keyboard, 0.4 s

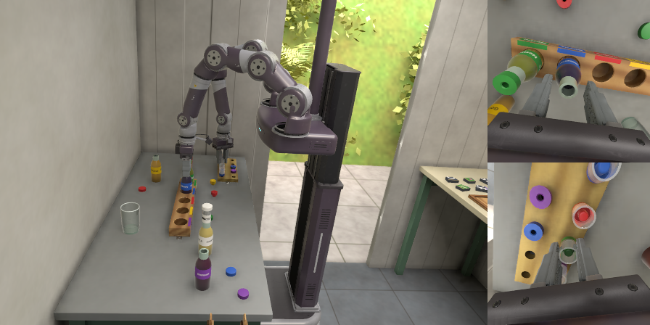R -54 692 1636, 1 100 0, -83 1 -55, 25. L -186 616 1323, 0 100 0, 7 -1 -100, 49. Base. Camera 744, 3 39 92, 100 -8 0

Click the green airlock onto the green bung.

R> a13 r62 s22 q6 x25 L> d24 r29 s32
